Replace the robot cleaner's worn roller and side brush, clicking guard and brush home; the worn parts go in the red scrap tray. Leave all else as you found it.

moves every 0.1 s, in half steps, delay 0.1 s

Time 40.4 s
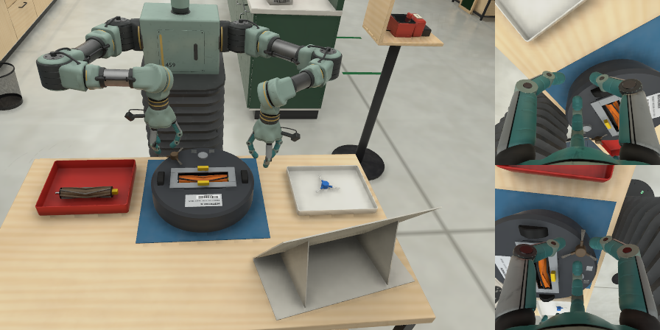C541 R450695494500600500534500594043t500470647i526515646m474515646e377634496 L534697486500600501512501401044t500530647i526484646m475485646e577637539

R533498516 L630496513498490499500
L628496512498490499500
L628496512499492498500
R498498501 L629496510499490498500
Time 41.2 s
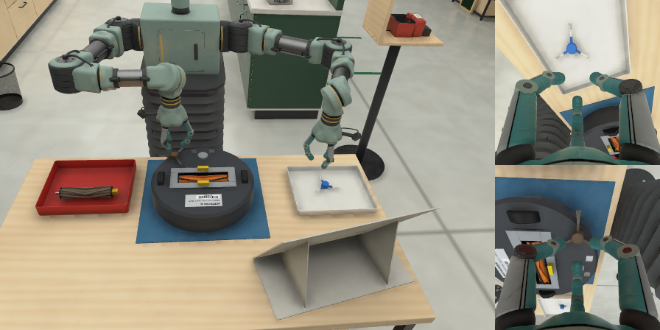C541 R456695496499600500538500593043t500470647i526515646m474515646e386635494 L580698489500600500524500403044t500530647i526484646m475485646e589637559

L542574505498498499500
L518562503
L502536501
L497514503
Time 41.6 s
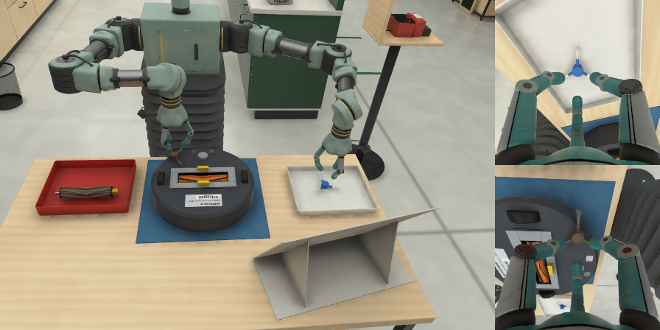C541 R456695496499600500538500593043t500470647i526515646m474515646e386635494 L588711490499600500525500403044t500530647i526484646m475485646e590642560

hold
L497498503
hold
hold
hold
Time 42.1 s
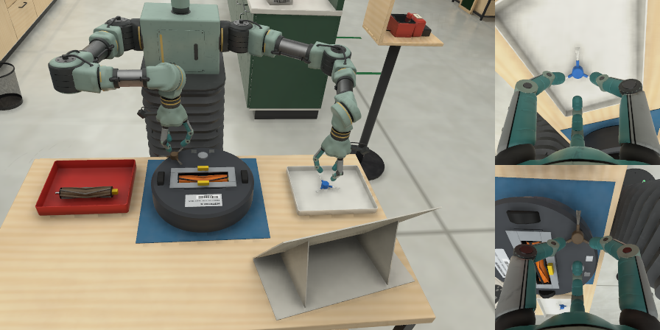C541 R456695496499600500538500593043t500470647i526515646m474515646e386635494 L588712490500600500525500403044t500530647i526484646m475485646e590643561

L496496501
R495498503 L494494500
hold
R496498501
hold
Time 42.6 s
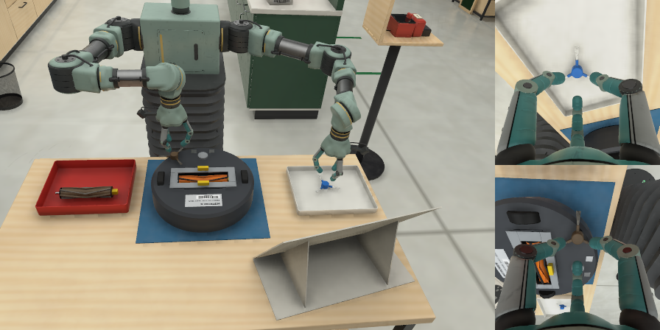C541 R456695496499600500538500593043t500470647i526515646m474515646e386635494 L587712490500600500525500403044t500530647i526484646m475485646e590643560

R498498501
hold
R497506503 L497506503
R497520503501504498500 L494526505
R497536503 L494544505500498500500
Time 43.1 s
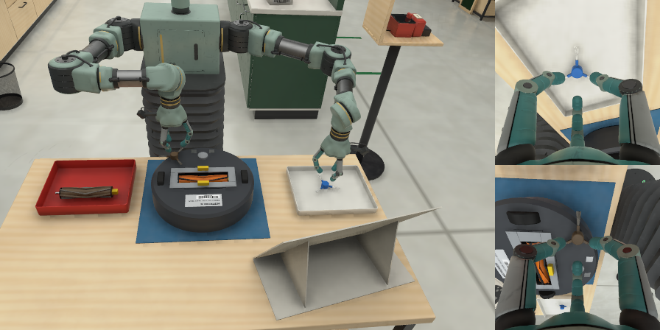C541 R456696496499600500538500592043t500470647i526515646m474515646e385636494 L587713490500600500525500403044t500530647i526484646m475485646e590643560

R499542502500504500500 L494554505
R499542502 L497552503
R499538504500502500500 L497546503
R497528503 L497532503
